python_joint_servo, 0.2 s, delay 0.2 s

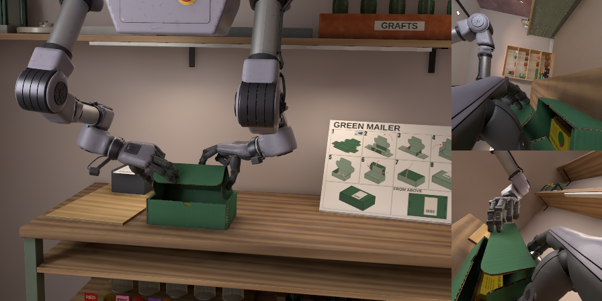R joints -37 0 121 70 -70 -95, 202 -61 137, 22 48 -85, 20 83 52, 82, tips 16 -2 124, 25 94 125, 5 94 125, -11 40 66, -27 37 60. L joints -41 6 119 76 -78 -145, 153 77 127, 49 -56 -67, 51 81 -30, 82, tips 15 4 124, 25 -94 126, 5 -93 125, -11 -40 65, -27 -38 59. Torso joints 623. Base. Camera -1371 -388 495, 97 18 -18, 19 -98 2
right.servo_j([-0.649, 0.004, 2.107, 1.217, -1.230, -1.651])
right.gripper.move(0.082)
right.move_thumb(0.016, -0.002, 0.124)
right.move_index(0.025, 0.094, 0.125)
right.move_middle(0.005, 0.094, 0.125)
right.move_ring(-0.011, 0.040, 0.066)
right.move_little(-0.027, 0.037, 0.060)
left.servo_j([-0.721, 0.106, 2.085, 1.318, -1.363, -2.526])
left.gripper.move(0.082)
left.move_thumb(0.015, 0.004, 0.124)
left.move_index(0.025, -0.094, 0.126)
left.move_middle(0.005, -0.093, 0.125)
left.move_ring(-0.011, -0.040, 0.065)
left.move_little(-0.027, -0.038, 0.059)
torso.move(0.623)
base.move(0.000, 0.000, 0.000)

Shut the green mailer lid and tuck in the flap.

right.servo_j([-0.542, 0.010, 2.085, 1.118, -1.424, -1.619])
right.gripper.move(0.095)
right.move_thumb(0.016, -0.008, 0.124)
right.move_index(0.026, 0.104, 0.125)
right.move_middle(0.005, 0.104, 0.125)
right.move_little(-0.027, 0.037, 0.059)
left.servo_j([-0.815, 0.030, 2.097, 1.246, -1.178, -2.616])
left.gripper.move(0.083)
left.move_thumb(0.015, 0.005, 0.124)
left.move_little(-0.027, -0.038, 0.058)
